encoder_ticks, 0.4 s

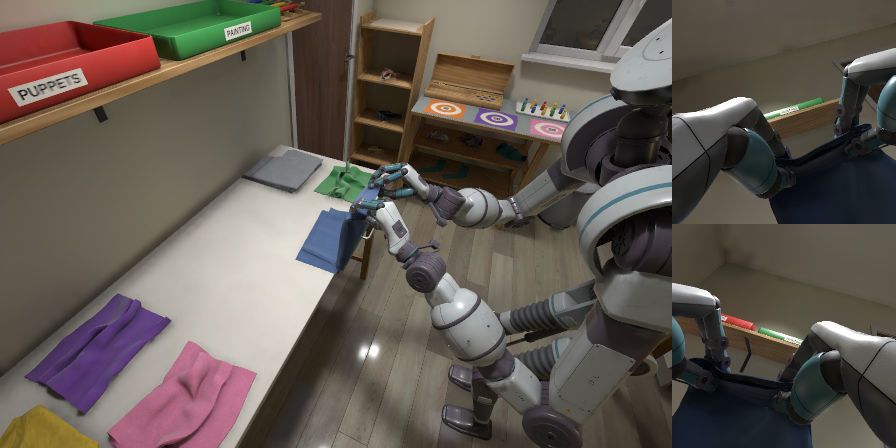R joints 29 26 -37 132 -62 -32 81, 626 -6 1085, 91 33 -25, 27 -2 96, 0, tips 22 38 153, 29 58 153, 5 56 152. L joints 15 15 -9 133 4 -9 18, 630 105 1078, 90 -36 -25, -27 0 -96, 0, tips 20 -38 154, 29 -58 154, 4 -58 153. Torso joints 480. Base. Camera 438 768 1649, 27 -68 -68, -92 -40 4
2375,2348,1632,3547,1345,1681,2969,0,22,38,153,29,58,153,5,56,152,2221,2224,1940,3558,2088,1942,2253,0,20,-38,154,29,-58,154,4,-58,153,480,0,0,2048

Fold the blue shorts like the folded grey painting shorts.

2476,2382,1593,3534,1618,1554,2846,0,26,73,139,28,36,143,7,48,147,2297,2238,1930,3543,2129,1749,2283,0,26,-78,137,27,-35,142,7,-49,147,480,0,0,2048
